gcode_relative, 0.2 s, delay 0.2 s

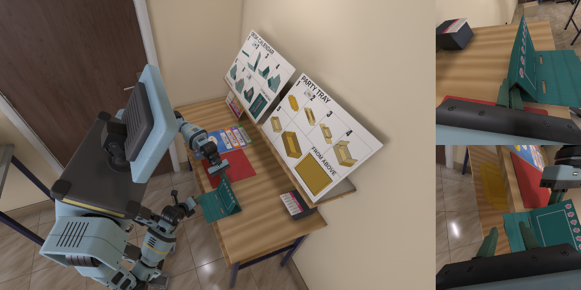R 317 108 25, 38 68 -62, 64 29 71, 45. L 468 211 48, 54 -60 -59, -84 -42 -35, 2. Base. Camera 473 -458 1106, -6 66 -75, 100 9 0

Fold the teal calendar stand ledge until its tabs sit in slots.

T1 G91 G1 X10.3 Y-1.4 Z-10.5 A-0.3 B0.0 C0.0 S40.4
T2 G91 G1 X0.0 Y0.0 Z0.0 A0.0 B0.0 C0.0 S0.3
